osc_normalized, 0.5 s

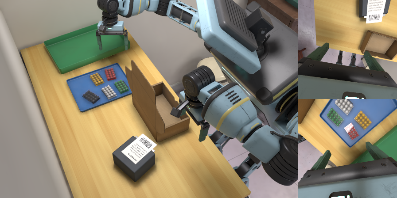R 455 -514 142, 5 17 -98, 85 -52 -4, 110. L 423 91 237, 0 0 -100, 0 -100 0, 110. Base. Camera 832 587 1086, -30 -59 -75, -89 46 -1

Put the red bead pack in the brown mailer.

[0.200, 0.102, -0.027, -0.173, 0.016, 0.416, -1.00, 0.000, 0.000, 0.000, 0.000, 0.000, 0.000, -1.00, 0.000, 0.000, 0.000]
